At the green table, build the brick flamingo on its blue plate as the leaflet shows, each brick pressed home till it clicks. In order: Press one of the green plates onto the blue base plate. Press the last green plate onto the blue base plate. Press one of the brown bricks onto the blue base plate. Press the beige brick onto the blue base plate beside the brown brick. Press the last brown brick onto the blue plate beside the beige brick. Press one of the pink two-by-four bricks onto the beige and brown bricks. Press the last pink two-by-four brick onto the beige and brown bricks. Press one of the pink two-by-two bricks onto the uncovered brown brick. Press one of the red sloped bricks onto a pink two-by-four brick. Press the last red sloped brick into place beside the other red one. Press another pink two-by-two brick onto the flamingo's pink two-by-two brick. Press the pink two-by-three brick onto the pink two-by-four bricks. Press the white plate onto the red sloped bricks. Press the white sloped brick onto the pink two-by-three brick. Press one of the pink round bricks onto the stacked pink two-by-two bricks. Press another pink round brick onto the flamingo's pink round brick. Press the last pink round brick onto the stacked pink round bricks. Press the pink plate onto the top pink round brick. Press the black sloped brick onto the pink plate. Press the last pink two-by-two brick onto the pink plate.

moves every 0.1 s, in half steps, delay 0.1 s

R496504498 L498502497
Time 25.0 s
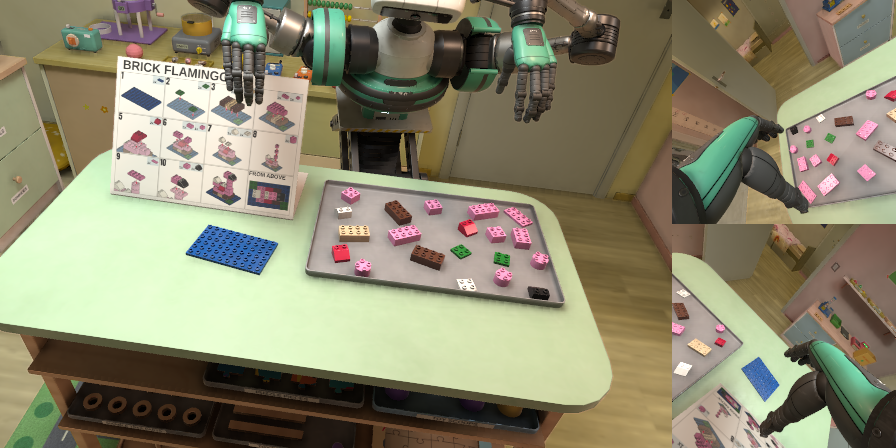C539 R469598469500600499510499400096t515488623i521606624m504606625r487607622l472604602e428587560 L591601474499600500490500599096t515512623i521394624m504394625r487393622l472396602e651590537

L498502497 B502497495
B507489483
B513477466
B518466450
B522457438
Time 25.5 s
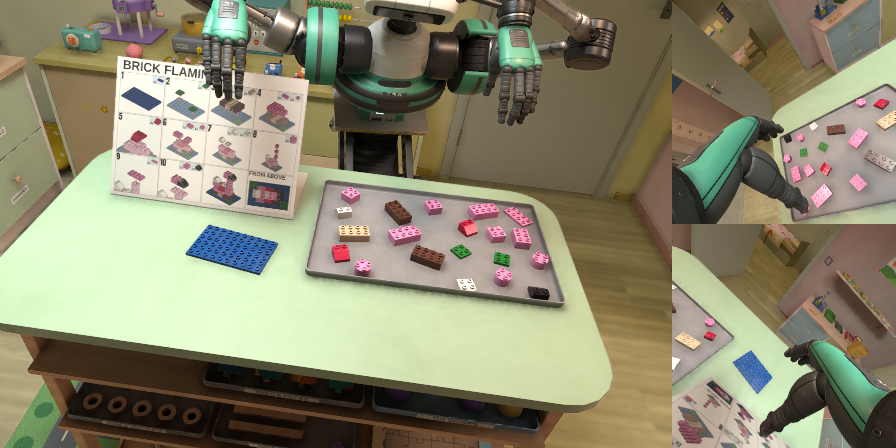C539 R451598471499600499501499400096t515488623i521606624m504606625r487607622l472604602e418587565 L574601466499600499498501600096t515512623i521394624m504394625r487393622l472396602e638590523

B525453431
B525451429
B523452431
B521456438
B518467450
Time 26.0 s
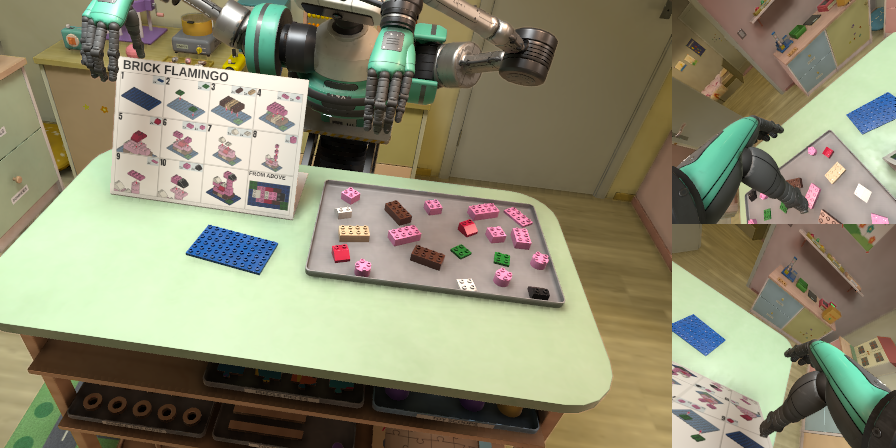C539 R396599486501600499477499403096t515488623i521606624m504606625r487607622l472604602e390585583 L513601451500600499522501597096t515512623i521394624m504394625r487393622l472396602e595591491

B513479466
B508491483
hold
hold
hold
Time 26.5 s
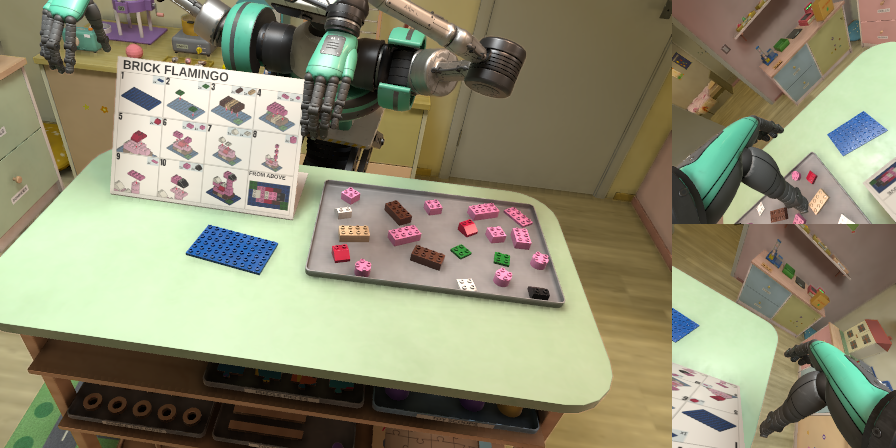C539 R385599490500600499471499404096t515488623i521606624m504606625r487607622l472604602e383586590 L500601448500600500528500596096t515512623i521394624m504394625r487393622l472396602e583591484

hold
hold
hold
hold
hold
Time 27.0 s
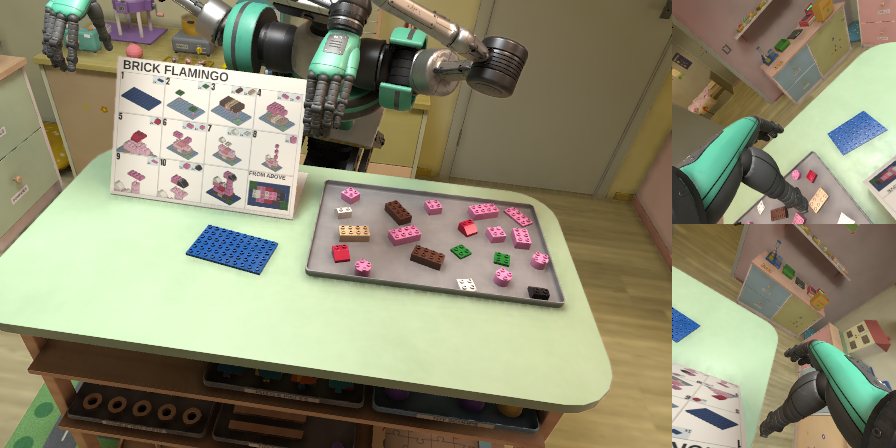C539 R385598490500600499471499404096t515488623i521606624m504606625r487607622l472604602e383586590 L500601448499600500528500596096t515512623i521394624m504394625r487393622l472396602e583591484

hold
hold
hold
Li499500500m500513500r500505501
Li497500500m500539491r500528499l501515506
Li495500500m501555468r501560477l505546502
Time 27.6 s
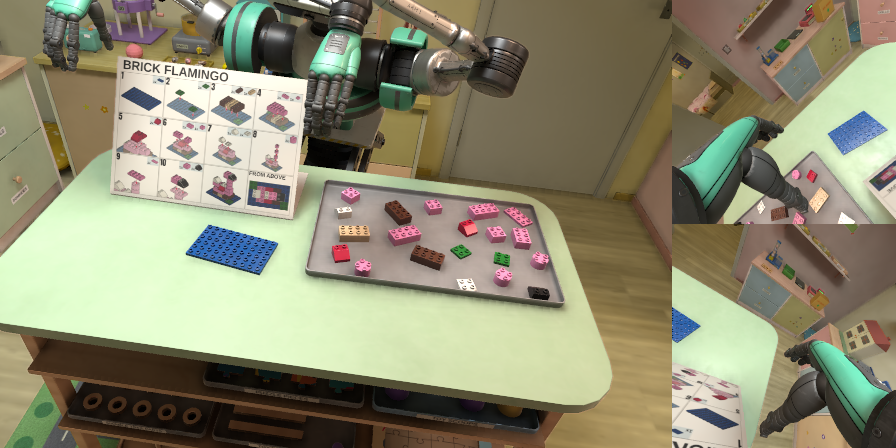C539 R385598490500600499471499404096t515488623i521606624m504606625r487607622l472604602e383586590 L500601448499600500528500596096t515512623i521394624m504397625r488394622l472396602e583591484

Li495500500m502544454r502557452l507562477
Lm502520462r505530449l506544454
Lm501505481l504515459
Lr500500490l501500482
Ll501500497
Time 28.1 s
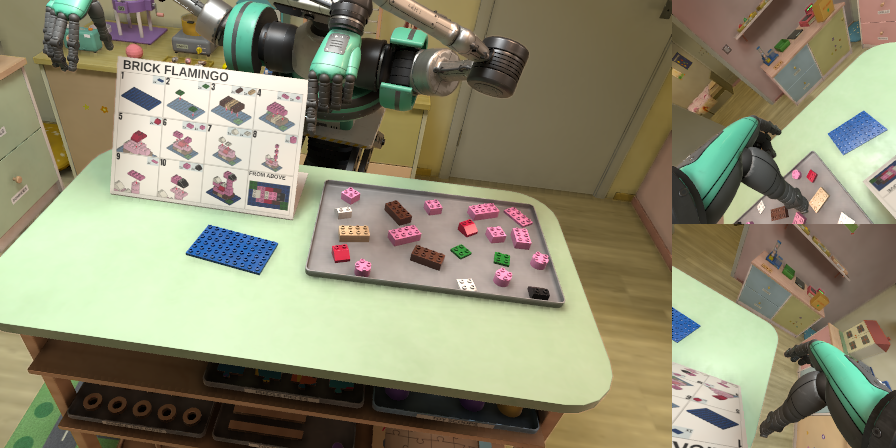C539 R385598490500600499471499404096t515488623i521606624m504606625r487607622l472604602e383586590 L500601448499600500528500596072t515512623i515395624m506456575r490460568l478461563e583591484

L506504499500498500500t500496501i500509502r500500499l500500497
L528504497500490500500t500491502i500515502
L557504494501482497500t500488501i500516497
L588512491501472497500t500488500i500511492
L604530491500466500500t500490495i501510484
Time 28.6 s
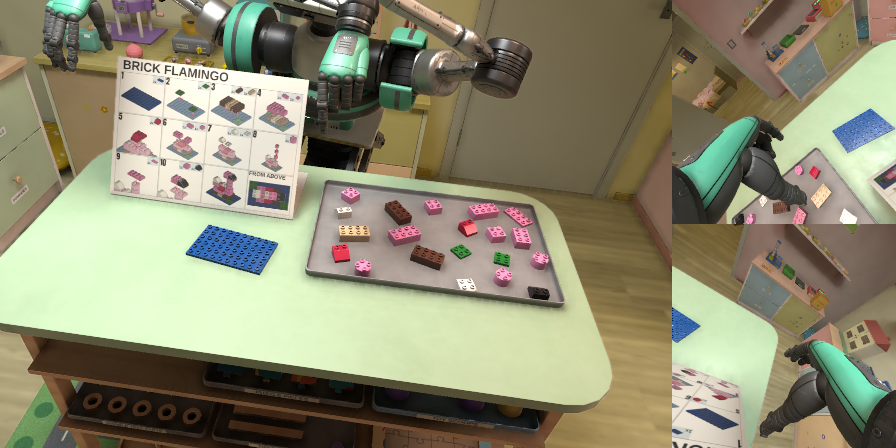C539 R385598490500600499471499404096t515488623i521606624m504606625r487607622l472604602e383586590 L508602448500600500520500598052t515501625i515413623m506456575r490460566l478461560e590593487

L605560492500466500500t500490489i501509486e576536541
L595586491500470500500t500489483i500503492
L582602492502474499500t500492488i500502497
L576610494502476499500t499497500i500504499m500500499r500500499
L571612494502476499500t499503503i500500499r500500499
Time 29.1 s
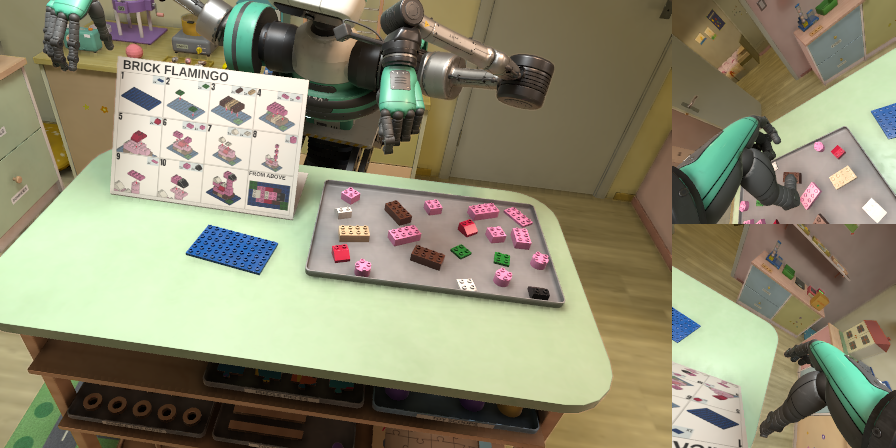C539 R385598491500600499471499404096t515488623i521606624m504606625r487607622l472604602e383586590 L533620446499600500493500600030t516485609i516423607m506456575r490460566l478461559e608606498

L571612494499476498500t500498498i500502499
L573610493499476498500t501490494i501507498m500500498r500500498l501500498
L577606493500476500500t502483493i502513496m500500497r500500497
L585600493500474500500t500502498i499497501m500500501r500500501l500500501
L594588492500470500500t500507500l500500502
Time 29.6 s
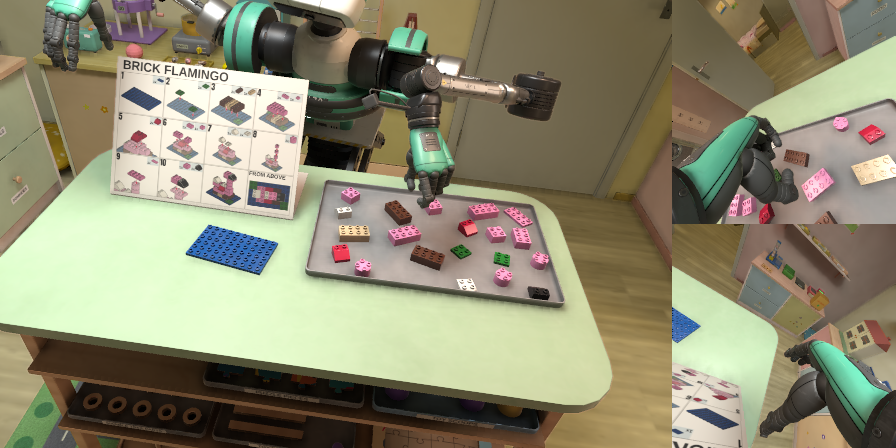C539 R385598490500600499471499404096t515488623i521606624m504606625r487607622l472604602e383586590 L553648445500600500471500596014t516474606i518433604m506456572r490460563l479461558e619617513

L605566492502466499500
L605548492502466499500
L582546492499472498500
L551544495499482498500e510510529
L523528495e506508513
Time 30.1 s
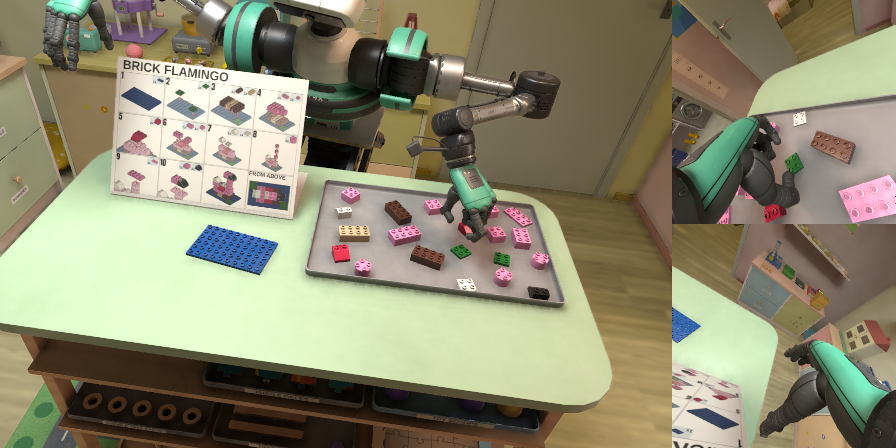C539 R385598491500600499471499404096t515488623i521606624m504606625r487607622l472604602e383586590 L576663444500600500447500585028t516483606i516423607m506456574r490460566l479461560e624621525

Le504506507
L498502497500500500500
hold
hold
hold
hold
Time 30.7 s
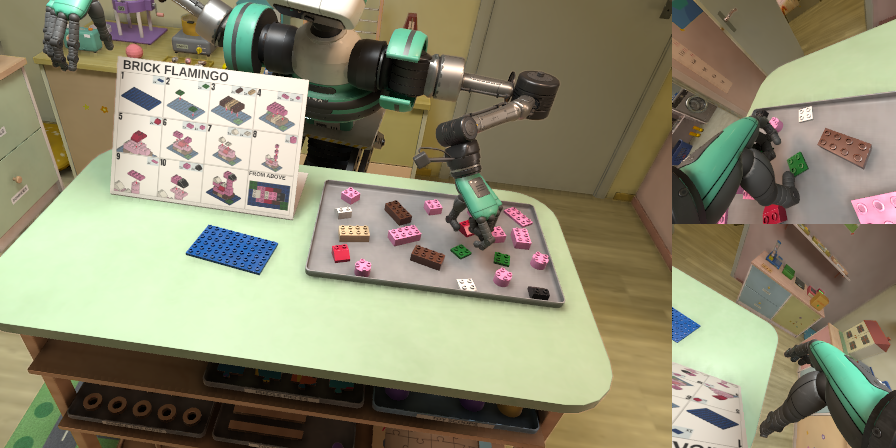C539 R385598490500600499471499404096t515488623i521606624m504606625r487607622l472604602e384587590 L578665444500600500445500584028t516483606i516423607m506456574r490460566l479461560e624621525

hold
L498504497
hold
L498506497
hold
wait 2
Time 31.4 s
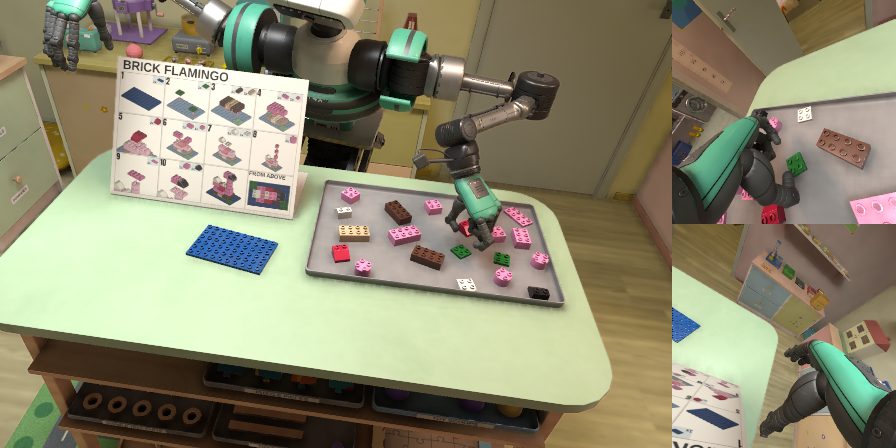C539 R385598490500600499471499404096t515488623i521606624m504606625r487607622l472604602e384587590 L578666443500600500445500584028t516483606i516423607m506456574r490460566l479461560e624621525

L501504502500498500500
L502510503
L502520503500498500500
L500532500
L499538498
L499538498
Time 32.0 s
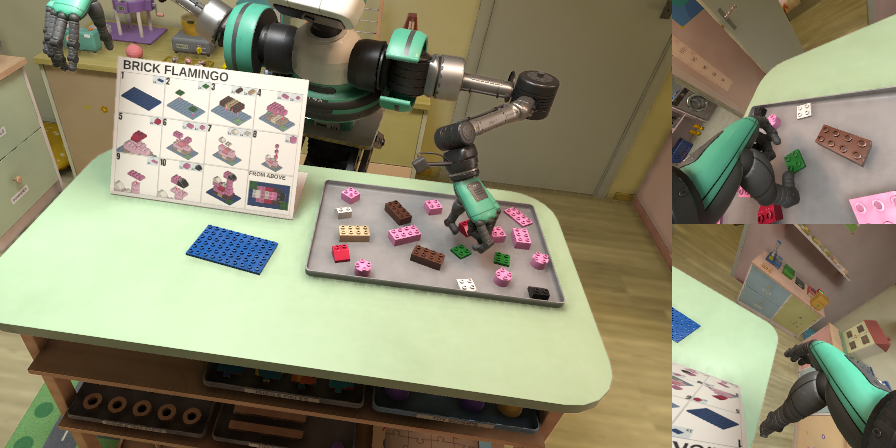C539 R385598490500600499471499404096t515488623i521606624m504606625r487607622l472604602e384587590 L578670444500600500444500583028t516483606i516423607m506456574r490460566l479461560e624621526

L501534497
L499530498
L499520498
hold
hold
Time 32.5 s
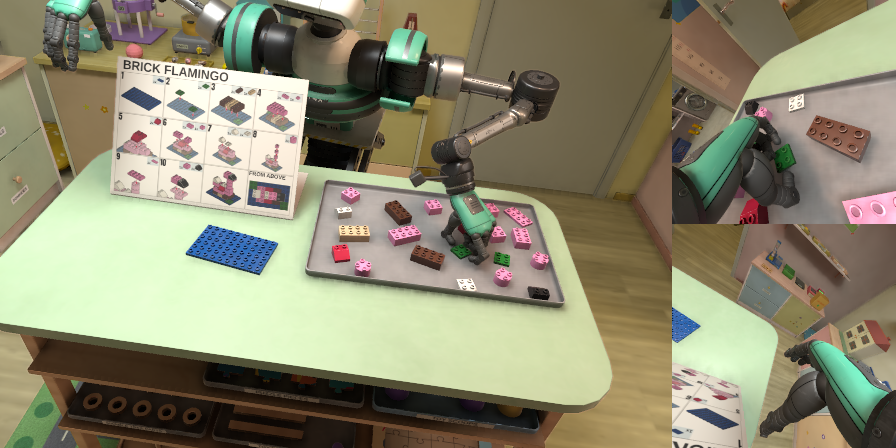C539 R385598491500600499471499404096t515488623i521606624m504606625r487607622l472604602e384587590 L578676444500600500444500583028t516483606i516423607m506456574r490460566l479461560e624621525

L501502497t501495500i501505500
L501500497
Li501505500
Lt500498500i500505500
hold
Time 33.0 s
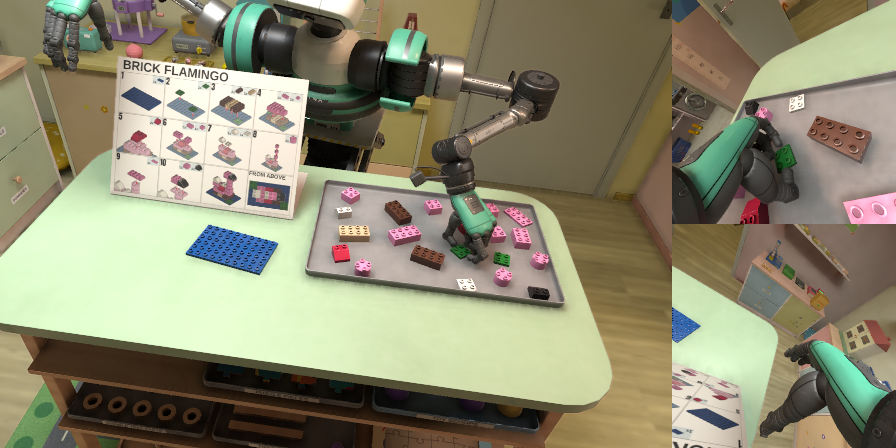C539 R385598490500600499471499404096t515488623i521606624m504606625r487607622l472604602e384587590 L578676444500600500444500583020t517478606i517430607m506456574r490460566l479461560e624621525

L499502498t500499500i500504501
Lt500497500i500504501
Lt501497500i501505500
Lt500499500i500502499
Lt500497499i501504498m500500498r500500499l500500499
Lm500500497r500500497l501500498
L499504498t500495498i501506498m500500497l501500497
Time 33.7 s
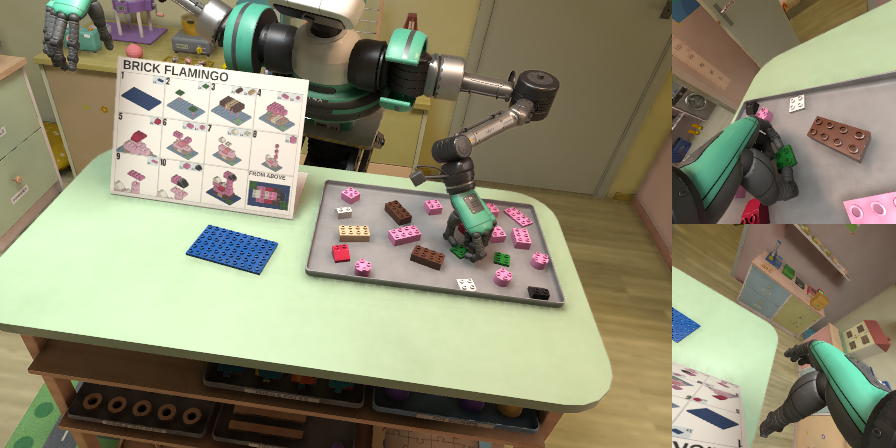C539 R385598491500600499471499404096t515488623i521606624m504606625r487607622l472604602e384587590 L578676444500600500444500583016t517475607i517433608m506456572r490460565l479461559e624621525

Lm500500497r500500497
Lt500495498i501507497m500500497l500499498
Lt500494498i501508497m500500497r500499498l500499498
hold
Lt500493497i501509496m500500498r500499498l500499498
hold
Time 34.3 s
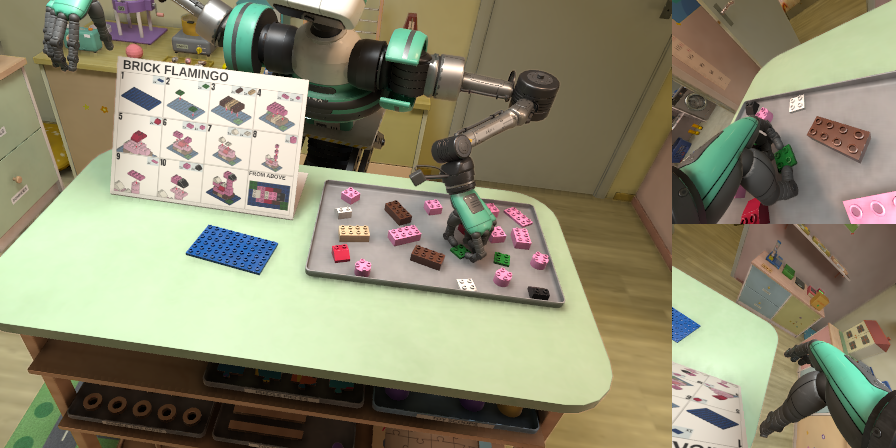C539 R385598490500600499471499404096t515488623i521606624m504606625r487607622l472604602e384587590 L578676444500600500444500583016t517475607i517433608m506456567r490459560l478459554e624621525

Lt501491496i502510495m500499498r500499498l500499498
hold
Lt500490496i502512495m500499498r500499498l500500498
L499500498
L499480498t500490496m500500498r499499498l500499499
L493460497500502500500
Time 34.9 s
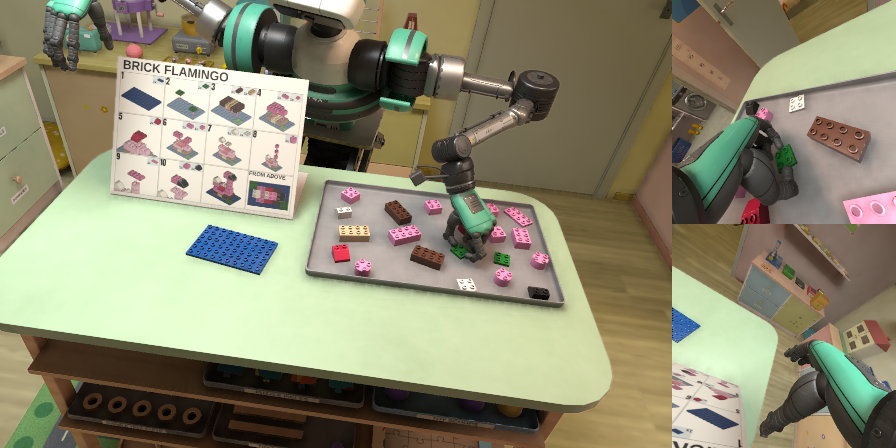C539 R385598490500600499471499404096t515488623i521606624m504606625r487607622l472604602e384587590 L578675444500600500444500583016t517475607i517433608m506455564r490458558l478459552e624621525

L459456490500510500500
L420464483500518500500
L390482477500526500500
L380496475500528500500e462482413
L374504473500530500500e455478415
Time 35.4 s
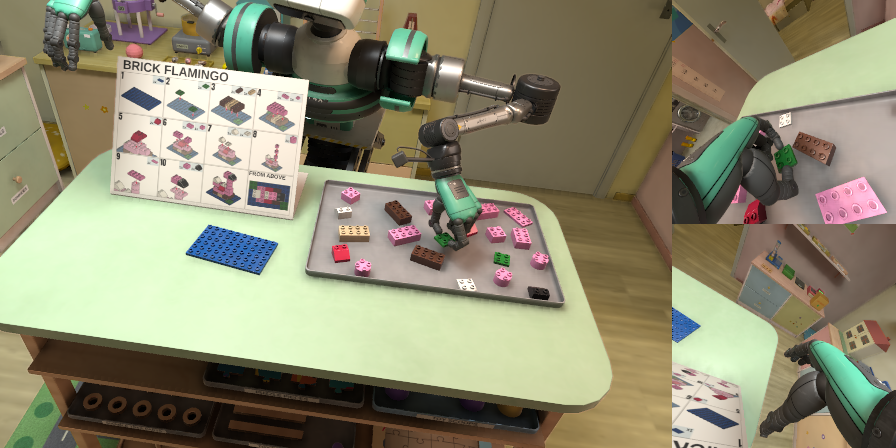C539 R385598490500600499471499404096t515488623i521606624m504606625r487607622l472604602e384587590 L561666441500600500457500590016t517475607i517433608m506455563r489457557l478458551e618620511

L376502472500530500500e447476415
L376508477503530501500
L375506475501530502500
L374506473499530503500
L375506475498530501500
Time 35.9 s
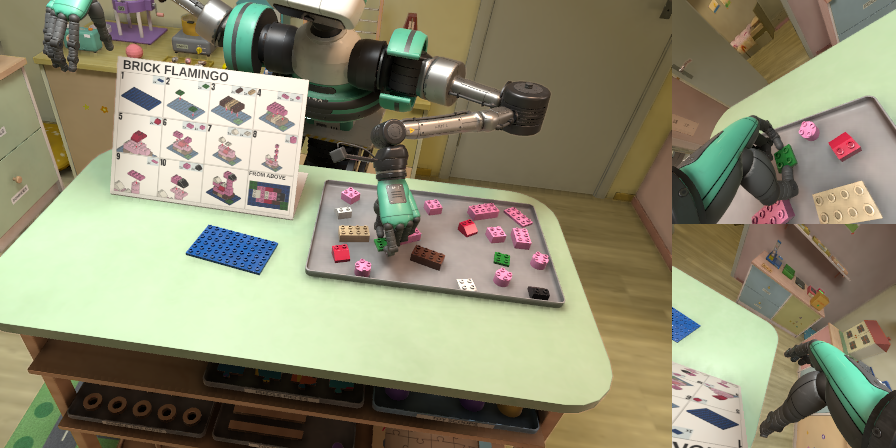C539 R385598490500600499471499404096t515488623i521606624m504606625r487607622l472604602e384587590 L529666434500600500482500598016t517475607i517433608m506455563r489457557l478458551e601616489

L375506475500532500500e418490442
L375506475501532502500e419490451
L375506475499530503500e416490457
L377506474498530501500
L377506474500530500500
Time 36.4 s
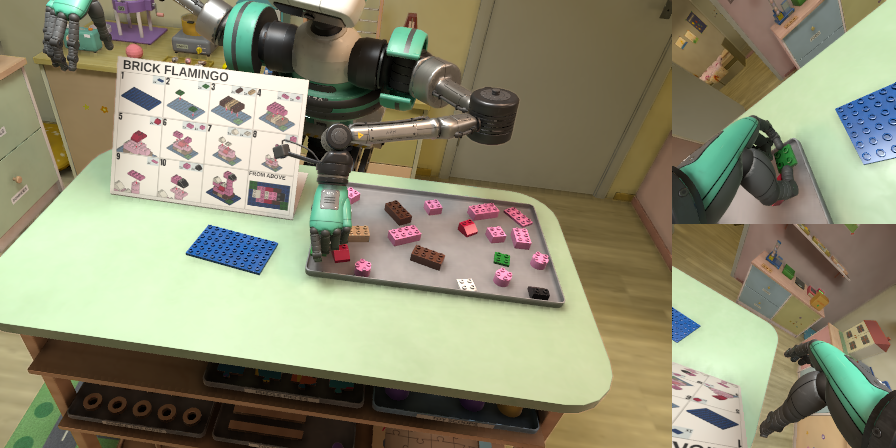C539 R385598490500600499471499404096t515488623i521606624m504606625r487607622l472604602e383586590 L497667428500600500509500600016t517475607i517433608m506455563r489457557l478458551e578614476

L384506474501528502500
L408514479499522503500
L435522486499516503500
L467520492
L490512495498502501500
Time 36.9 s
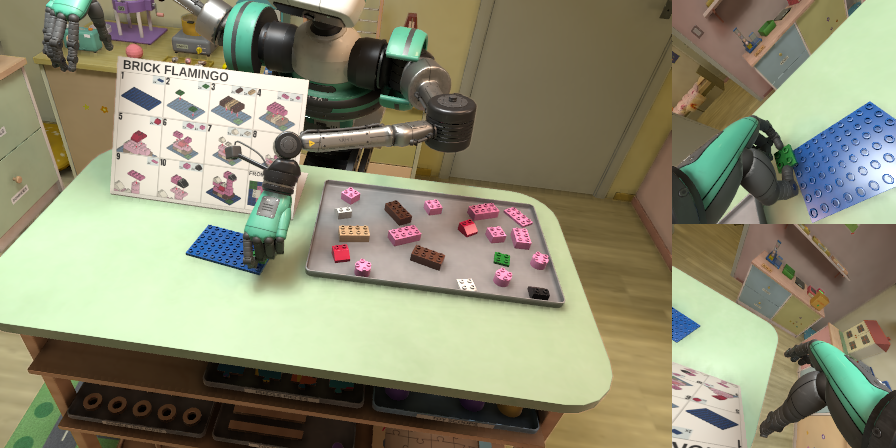C539 R385598490500600499471499404096t515488623i521606624m504606625r487607622l472604602e383586590 L473669424500600501529499596016t517475607i517433608m506455563r489457557l478458551e561617472

hold
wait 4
L501502497
hold
hold
L501504497
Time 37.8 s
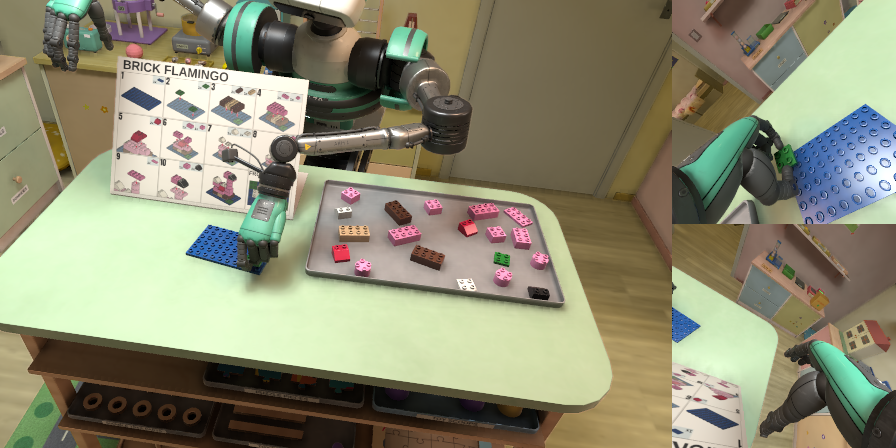C539 R385598490500600499471499404096t515488623i521606624m504606625r487607622l472604602e383586590 L473670423500600500529500596016t517475607i517433608m506455563r489457557l478458551e561617472

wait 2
L499506503
L499508505e503490501
L498516504
L498520501
L499522498
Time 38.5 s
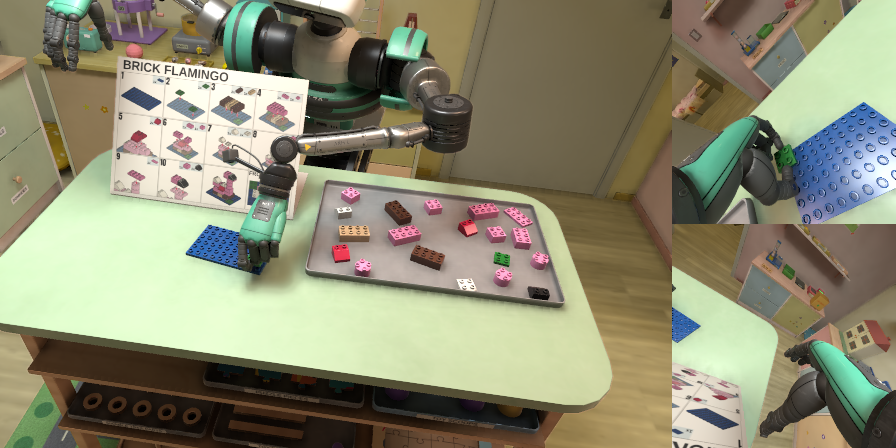C539 R385598490500600499471499404096t515488623i521606624m504606625r487607622l472604602e383586590 L472671424500600500529500596016t517475607i517433608m506455563r489457557l478458551e561617472

L499518498
hold
L499506498
hold
hold
hold
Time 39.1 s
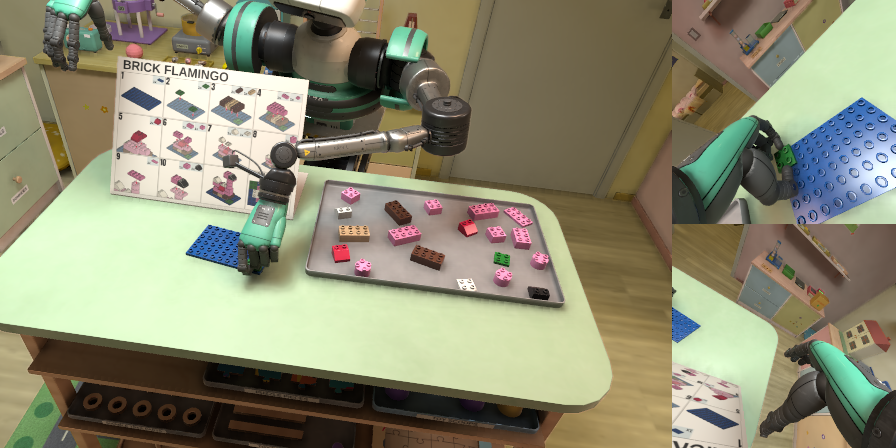C539 R385598490500600499471499404096t515488623i521606624m504606625r487607622l472604602e383586590 L472673425500600500529500596017t517475607i517433609m506455563r489457557l478458551e561618472

Lt499495498i501506498
L499504498t500499500i500501500
L499502498t500501500i500499500
L501500497t500502500i500498500
L501492497t500503500i500497500
L499482498t500503500i500496500m500500501r500500501
L499486498t499503499i499495499m500501505r500502503l500501501
Li499497499m500500506r500501503l501503504
Lm500500506r501503504l501503504
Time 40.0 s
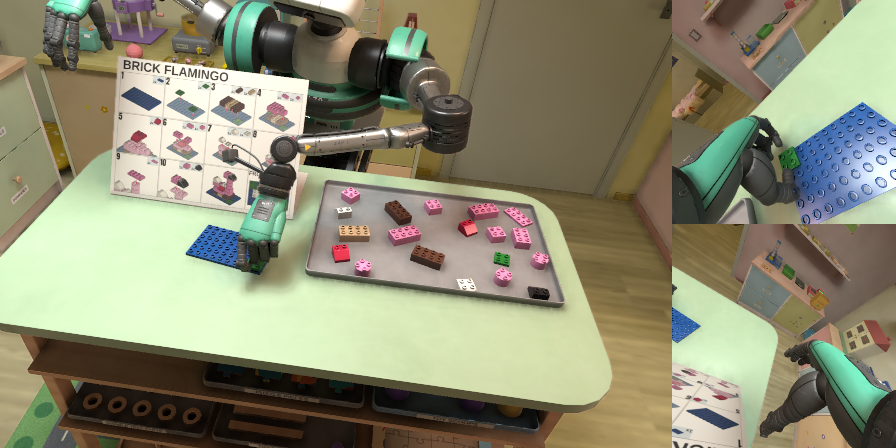C539 R385598491500600499471499404096t515488623i521606624m504606625r487607622l472604602e383586590 L472670425500600500529500596024t516480606i516427608m506456568r490459559l478459553e561617472

Lm500500505r501503504l501501505
Lt500499500m500501504r500502503
Lm500501503r500500502l500500503
Lt501497500i501503500m500500502r500498503l500500502
L502504496t501492500i501508500
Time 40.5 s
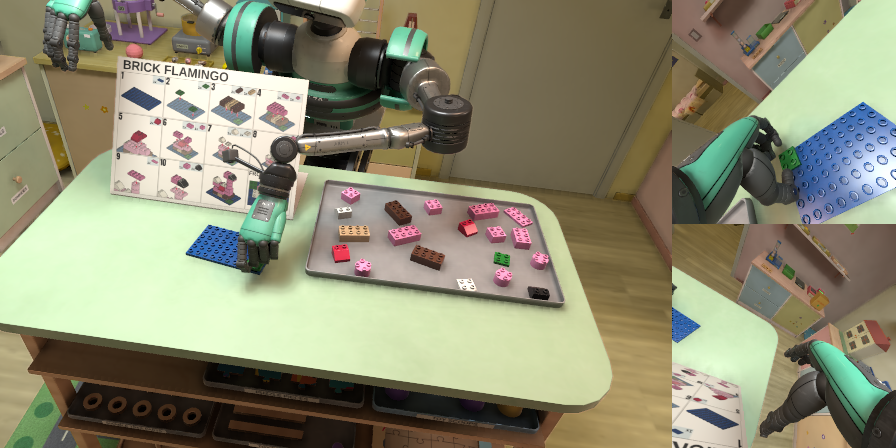C539 R385598490500600499471499404096t515488623i521606624m504606625r487607622l472604602e383586590 L472671424500600500529500596022t516479606i517427608m506457574r490461564l478461559e561617472

L504504495t501489500i501512500
L504504495t501491500i501511500
Lt501494500i501505500
Lt500496500i500503500
L499506498t499505500i500502499
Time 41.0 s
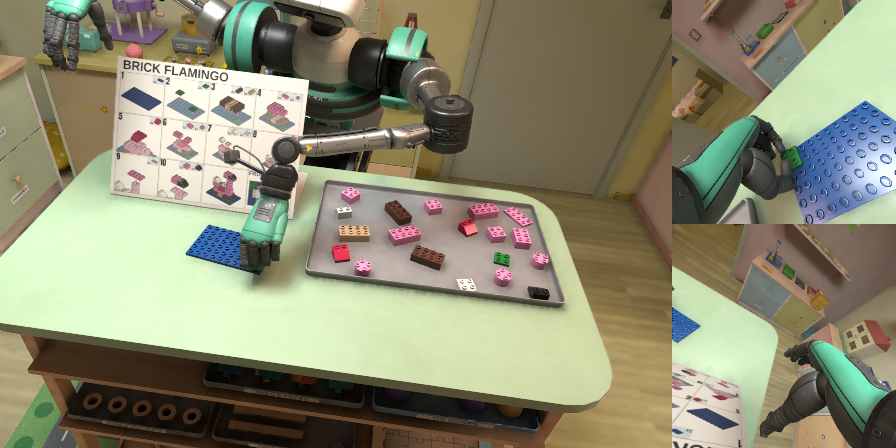C539 R385598490500600499471499404096t515488623i521606624m504606625r487607622l472604602e383586590 L473671424500600500529500596003t518466607i518440608m506456574r490459566l478461559e562617472

Lt500503499i501505498m500500497r500500498l501500498
Lt500499500i500501500m499500500r499500500l501500500
Lm500500501r500500501l500500501
Lt500497500
Lt500499499i500502499m501500500r500500499l500500499
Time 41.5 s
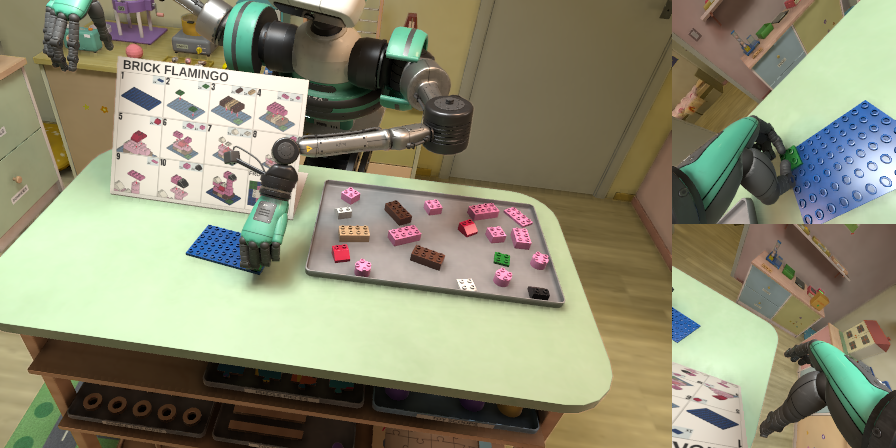C539 R385598490500600499471499404096t515488623i521606624m504606625r487607622l472604602e383586590 L473671424500600500529500596002t517466606i518442607m507457574r490460566l479461559e562617472

Lt500499500i500499500r500501500l501500500
L501504497t500499500i500499500
L501510497m499500501r500500501l500500501
L501518497
L499522498
L499522498
L499522498
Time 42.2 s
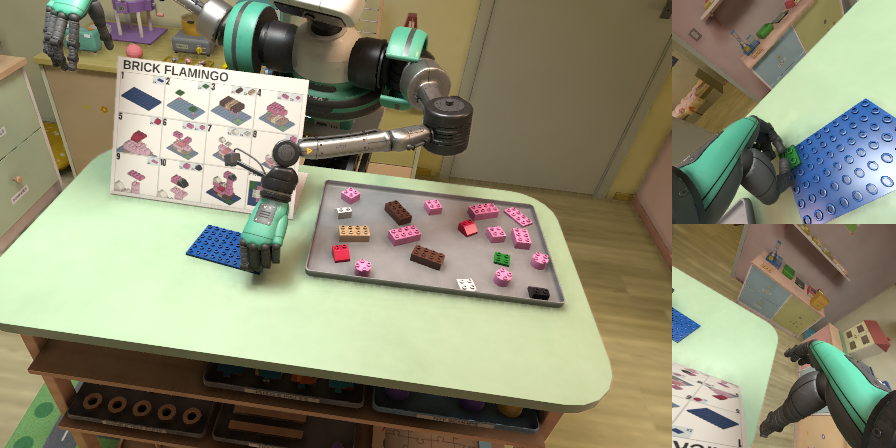C539 R385598491500600499471499404096t515488623i521606624m504606625r487607622l472604602e383586590 L473673424500600499529501596000t517464605i519441607m506457575r490460567l479461560e562618472

Lt501498500i500502500m500500498r500500498l500500499
Lt501496499i501504499m500500497r500500497l501500497
Lm500500497r500500497
Lm500500497r500500497l501500497
L501520502t500500501m500500497r500500497
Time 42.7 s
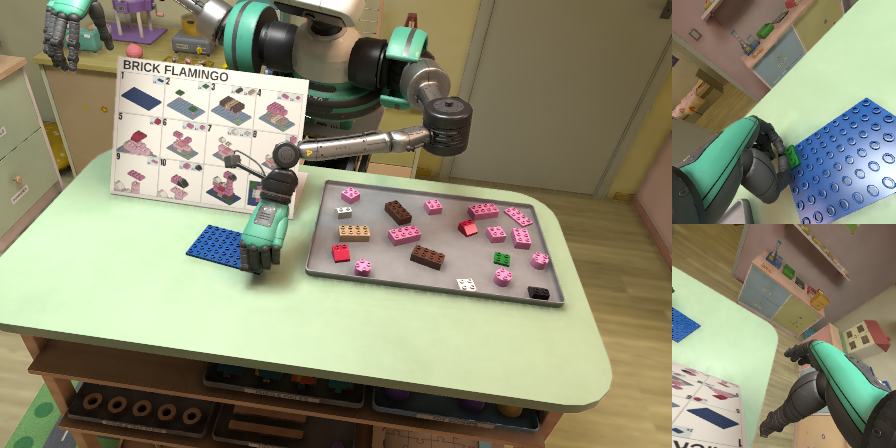C539 R385598490500600499471499404096t515488623i521606624m504606625r487607622l472604602e383586590 L473673423500600499529501596000t518461603i519444605m506457571r490460563l479461557e562618472

L501522502m500500497r500500497l500500498
Lt500501502i499501501m500500497r500500497l500500498
Li499500501m500500497l500500498
Lt500502502i499500502m500499498r500499499l500499499
L500522500r499498500
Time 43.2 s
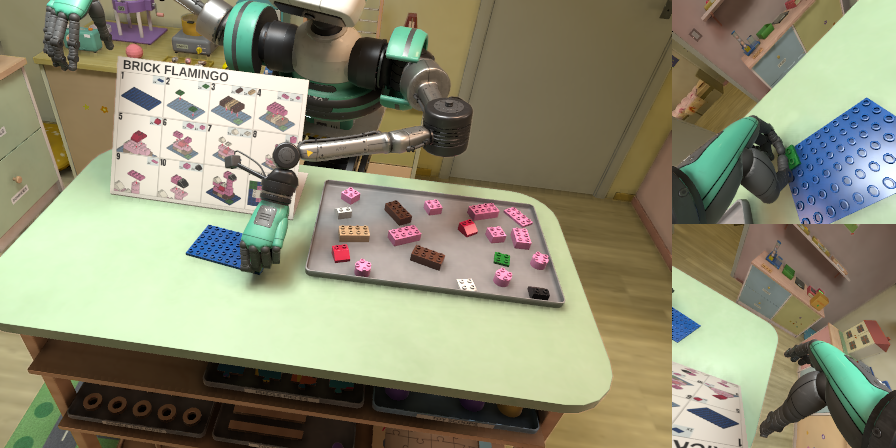C539 R385598491500600499471499404096t515488623i521606624m504606625r487607622l472604602e383586590 L473673423499600499529501596000t518460603i519444605m506456566r490459559l479460554e562619472

Lt500503503i499499502m500500501
L501524502m500500503r500499502l500500501
L501526502t500503503i499498502r500500502l500501502
L501530502t500504503m500500503r500501502
L503530501r500501502l501500502
Lt500503503m500500502
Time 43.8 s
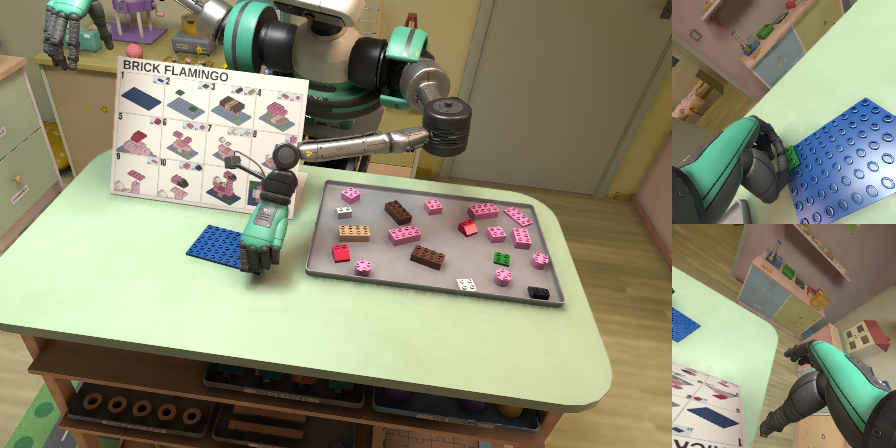C539 R385598491500600499471499404096t515488623i521606624m504606625r487607622l472604602e383586590 L473674424499600499529502596000t518460602i519444605m506456570r490460562l479460556e562619472

Lt500502503i500500502
L502528499503498498500m500500499r500499498l500500499
Li500501502m500500497l500500498
Lr500500497l500500498
L503522501m500500498r500500498l500500498
L503490501t500506503i499495502m500500501r499500500l501500500e507482500
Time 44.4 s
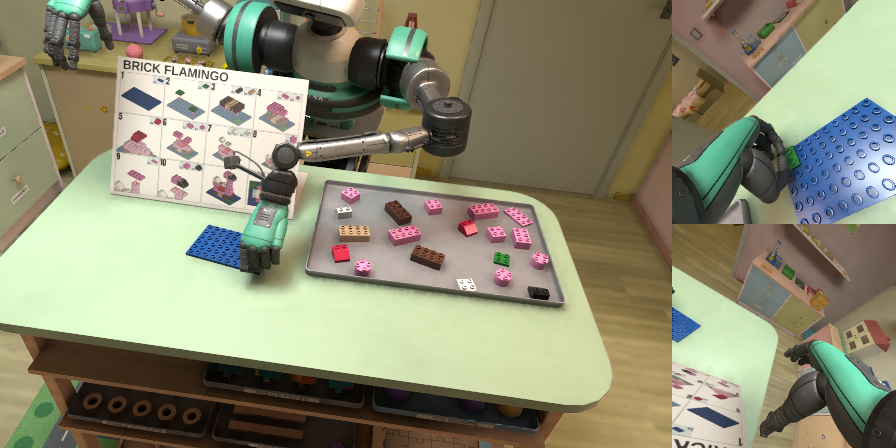C539 R385598491500600499471499404096t515488623i521606624m504606625r487607622l472604602e383586590 L473673424500600499528501596000t518460603i519444605m506456568r490459560l478460554e562619472

L510454501502504499500t499515504i498486503m500500502r500500503l501501502e515468502
L543436502500516500500t498520503i497483502m500499504r500500504l501502503e558466511
L584446508500530500500i498485500m500500506r500500504l500502503e602476525
L617476511502542499500t499509500r500500502l500500502e630496541
L629494513502548499500r500500502e637506557
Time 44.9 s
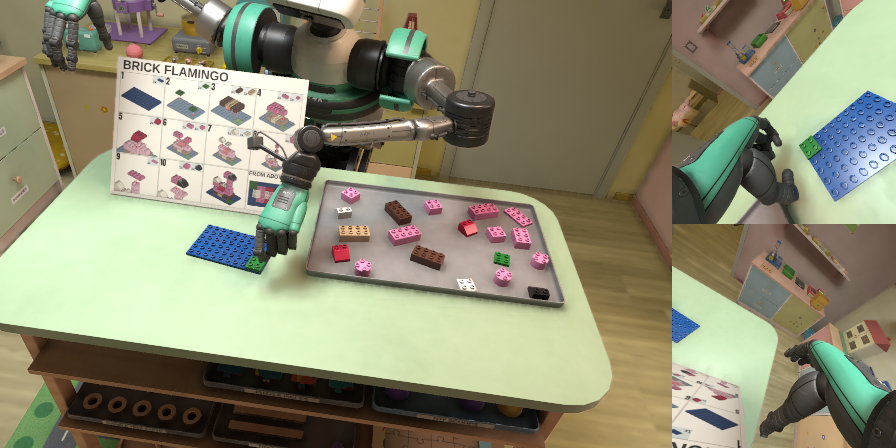C539 R385598491500600499471499404096t515488623i521606624m504606625r487607622l472604602e384586590 L488662425500600499546500589026t516481607i516424607m506456574r490459564l479462558e579614476

L634504513503550501500i500499500l500499501e634512571
L635506514503550501500e620516579
L634504513502550499500l500500501e600512580
L634504513502550499500
L635504514503550501500
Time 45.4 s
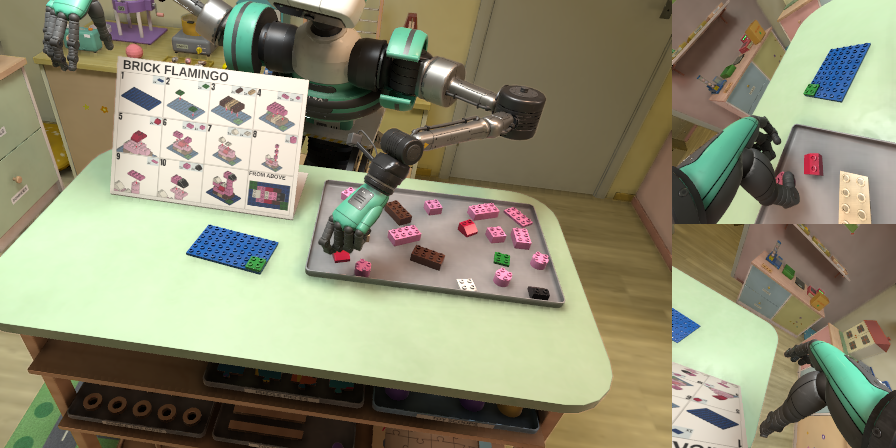C539 R385598491500600499471499404096t515488623i521606624m504606625r487607622l472604602e384586590 L522662430500600499579500561028t516483607i516423607m506456575r490459566l478461559e607617495

L637504513503550501500
L636502511502552499500
L636504511502552499500
L637504513503550501500
L637504513503550501500
